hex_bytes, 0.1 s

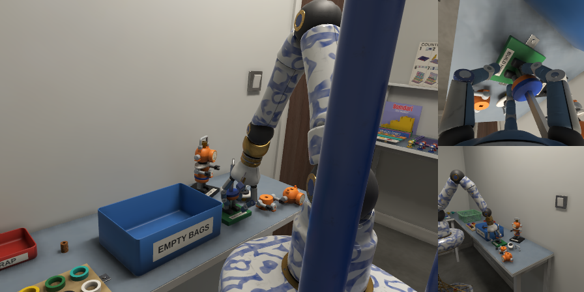R 84 447 912, -17 97 19, -68 -25 68, 44, tips 0 -30 147, 26 15 146, -27 15 146. Base. Camera 1305, 2 28 96, 100 -6 0

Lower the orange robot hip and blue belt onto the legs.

8017F0826800800800B0F800800800800800800800800800800800800
